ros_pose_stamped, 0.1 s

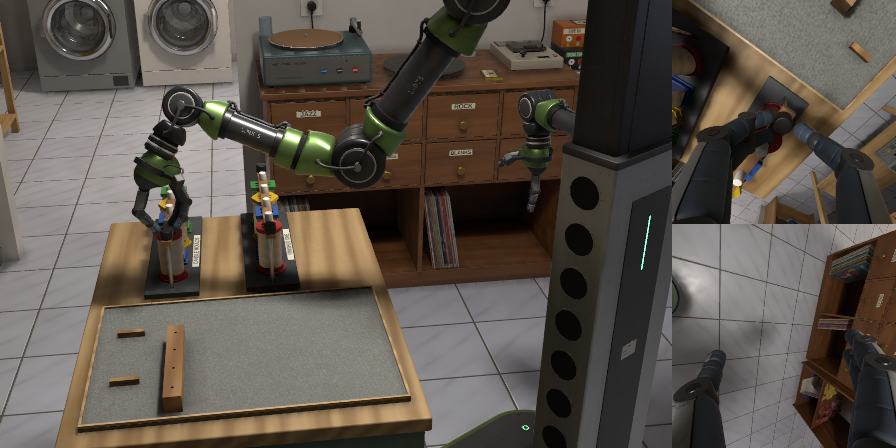R 384 -302 820, 50 -14 -86, 83 -22 51, 126, tips 0 -75 146, 12 74 147, -12 74 147. L 448 671 980, -1 -3 -100, 2 100 -3, 22, tips 0 19 144, 12 -19 146, -12 -20 146. Base. Camera -963 1337 1717, 71 -55 -44, -62 -79 -1
right_pose: {position: {x: 0.3839, y: -0.3025, z: 0.8204}, orientation: {x: 0.764, y: 0.587, z: 0.161, w: 0.212}}
right_gripper: {position: 0.1261}
right_thumb: {thumb_x: 0.0000, thumb_y: -0.0749, thumb_z: 0.1456}
right_index: {index_x: 0.0115, index_y: 0.0737, index_z: 0.1467}
right_middle: {middle_x: -0.0115, middle_y: 0.0737, middle_z: 0.1467}
left_pose: {position: {x: 0.4478, y: 0.6714, z: 0.9804}, orientation: {x: -0.011, y: -1.000, z: 0.014, w: 0.003}}
left_gripper: {position: 0.0215}
left_thumb: {thumb_x: 0.0000, thumb_y: 0.0193, thumb_z: 0.1441}
left_index: {index_x: 0.0115, index_y: -0.0189, index_z: 0.1462}
left_middle: {middle_x: -0.0115, middle_y: -0.0196, middle_z: 0.1465}
base: {forward: 0.0000, left: 0.0000, turn_left: 0.000}

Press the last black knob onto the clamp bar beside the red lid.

right_pose: {position: {x: 0.3842, y: -0.3024, z: 0.8202}, orientation: {x: 0.764, y: 0.587, z: 0.161, w: 0.212}}
right_index: {index_x: 0.0115, index_y: 0.0736, index_z: 0.1468}
right_middle: {middle_x: -0.0115, middle_y: 0.0736, middle_z: 0.1468}
left_pose: {position: {x: 0.4356, y: 0.6556, z: 1.0182}, orientation: {x: -0.011, y: -1.000, z: 0.014, w: 0.003}}
left_gripper: {position: 0.0626}
left_thumb: {thumb_x: 0.0000, thumb_y: 0.0434, thumb_z: 0.1452}
left_index: {index_x: 0.0115, index_y: -0.0424, index_z: 0.1462}
left_middle: {middle_x: -0.0115, middle_y: -0.0422, middle_z: 0.1465}
